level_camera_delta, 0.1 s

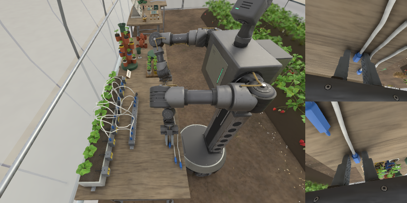R 83 869 1023, 0 82 58, -100 0 0, 23. L 74 869 397, 0 81 -58, 100 0 1, 23. Base. Camera 884, -3 75 66, 100 4 0

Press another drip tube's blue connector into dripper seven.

R500501500500500500477 L500500500500500500477 B500500500
